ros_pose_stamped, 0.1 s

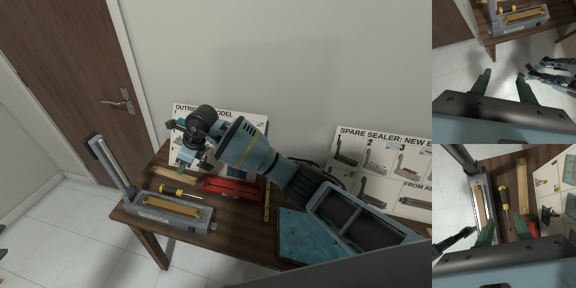R 525 23 195, 15 35 -93, 92 -39 0, 42. L 315 390 272, 27 -39 -88, -82 -57 0, 55. Base. Head -10 41. Camera 108 -15 642, 74 -14 -66, -18 -98 0
right_pose: {position: {x: 0.5246, y: 0.0233, z: 0.1950}, orientation: {x: -0.819, y: -0.542, z: -0.160, w: 0.105}}
right_gripper: {position: 0.0424}
left_pose: {position: {x: 0.3154, y: 0.3900, z: 0.2721}, orientation: {x: 0.858, y: -0.451, z: 0.218, w: 0.113}}
left_gripper: {position: 0.0546}
base: {forward: 0.0000, left: 0.0000, turn_left: 0.000}
head: {pan: -0.182, tilt: 0.715}

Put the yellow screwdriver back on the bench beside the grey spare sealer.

finished: true
